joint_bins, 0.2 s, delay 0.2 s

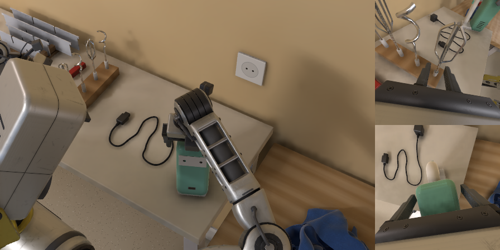R joints 97 42 -68 107 -88 98 36, 452 -134 154, 30 18 -94, 50 -86 0, 110. L joints 20 53 12 105 -81 90 -40, 445 306 79, 40 -71 -59, -87 -49 0, 33. Torso joints 295. Camera -115 -517 972, 55 39 -74, 59 -81 1

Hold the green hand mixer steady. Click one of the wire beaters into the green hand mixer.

128 128 128 128 128 128 129 113 129 128 127 128 128 128 129 0 128
